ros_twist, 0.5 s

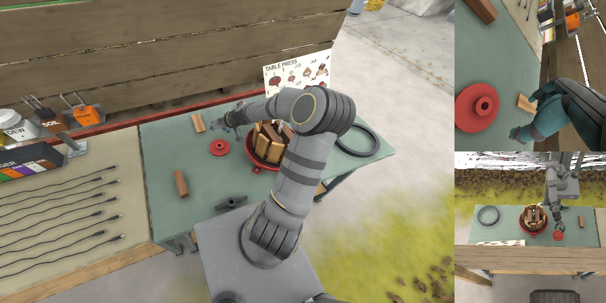R 531 -25 130, 35 -20 -91, 50 87 0, 35, tips 13 7 105, 12 71 105, 5 37 62. Base. Camera 7 133 748, 54 -20 -82, -34 -94 0

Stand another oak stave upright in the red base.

twist: {linear: {x: 0.172, y: 0.094, z: -0.112}, angular: {x: -0.04, y: -0.16, z: 0.71}}
gripper: {position: 0.035}
thumb: {thumb_x: 0.000, thumb_y: 0.000, thumb_z: 0.000}
index: {index_x: 0.000, index_y: 0.000, index_z: 0.000}
middle: {middle_x: 0.000, middle_y: 0.000, middle_z: 0.000}
cmd_vel: {linear: {x: 0.000, y: 0.000}, angular: {z: 0.000}}
